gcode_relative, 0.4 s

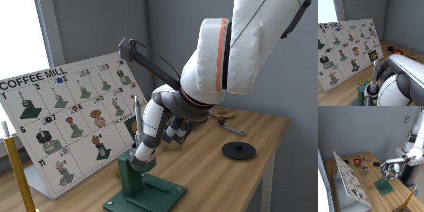R 570 266 904, 44 30 -85, 56 -83 0, 22, tips 23 37 154, 24 96 156, 9 63 89, -14 60 80, -31 59 73. Base. Camera 230 577 1168, 62 -70 -35, -77 -64 -8

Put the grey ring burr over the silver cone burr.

G91 G1 X-0.9 Y-0.4 Z0.7 A0.0 B0.0 C0.0 S42.2
M100 (thumb) -1.1 -29.4 23.9
M100 (index) -6.0 37.5 26.3
M100 (middle) 0.0 -1.1 7.0
M100 (ring) -0.1 -0.3 1.4
M100 (little) 0.1 -0.4 1.5
